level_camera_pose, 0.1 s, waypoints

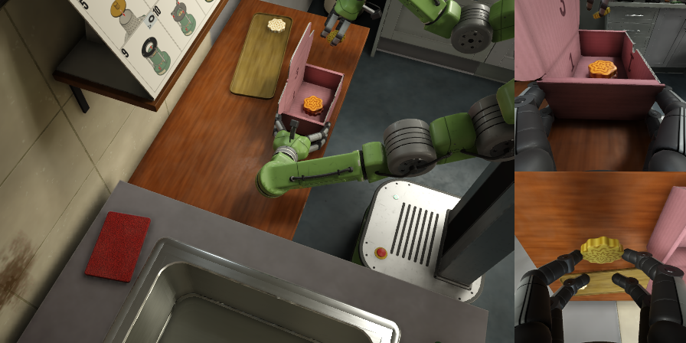R 218 905 1042, -30 95 10, -32 0 -95, 49, tips 18 -29 147, 18 35 147, -18 24 146, -18 -23 146. L 127 982 759, 34 31 89, 93 0 -36, 114, tips 18 65 147, 18 -64 147, -18 -65 148, -18 65 148. Base. Camera 1831, 0 85 53, 100 0 0
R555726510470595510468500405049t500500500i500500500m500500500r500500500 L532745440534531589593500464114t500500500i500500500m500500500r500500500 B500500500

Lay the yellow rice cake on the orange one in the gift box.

R545725480459590516462500407034t500504499i500494499m500502501r500498500 L531746440535531588593499463100t500477503i500544501m500542501r500460502
